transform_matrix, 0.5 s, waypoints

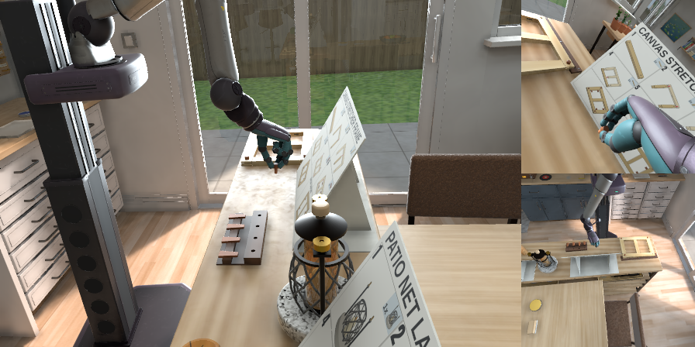R 526 -171 114, 1 0 -100, 94 35 1, 6, tips 15 37 124, 24 57 125, 6 57 126, -10 43 56, -22 41 51. Base. Camera 518 -1178 552, -3 91 -42, 100 0 -7
matrix: -0.348 0.937 0.005 0.526 0.937 0.348 0.003 -0.171 0.001 0.006 -1.000 0.114; gripper: 0.006; thumb: 0.015 0.037 0.124; index: 0.024 0.057 0.125; middle: 0.006 0.057 0.126; ring: -0.010 0.043 0.056; little: -0.022 0.041 0.051
base: 0.000 0.000 0.000

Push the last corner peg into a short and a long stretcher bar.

matrix: -0.347 0.938 0.020 0.580 0.938 0.347 0.004 0.032 -0.003 0.021 -1.000 0.109; gripper: 0.000; thumb: 0.015 0.051 0.119; index: 0.023 0.051 0.123; middle: 0.006 0.050 0.122; little: -0.021 0.041 0.051
